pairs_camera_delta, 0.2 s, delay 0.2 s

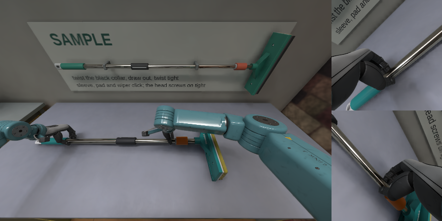R 25 150 554, 21 87 44, 1 -46 89, 13, tips 17 34 123, 22 63 125, 5 63 124. L -503 159 581, 5 79 60, -3 61 -79, 17, tips 16 -32 124, 21 -64 125, 2 -64 125. Base. Head 0 41. Camera 532, 0 -75 -66

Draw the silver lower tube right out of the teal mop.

R: position x=+19 y=+1 z=-3 rotation rx=+0.0 ry=-2.2 rz=+0.5 grip=-13 thumb thumb_x=+7 thumb_y=+48 thumb_z=-32 index index_x=-2 index_y=-34 index_z=-19 middle middle_x=+0 middle_y=-19 middle_z=-9 | L: position x=+1 y=-2 z=+2 rotation rx=+0.1 ry=+2.1 rz=-0.8 grip=-17 thumb thumb_x=+9 thumb_y=-52 thumb_z=-35 index index_x=-2 index_y=+37 index_z=-21 middle middle_x=+3 middle_y=+19 middle_z=-9 | base forward=+0 left=+0 turn_left=+0.0
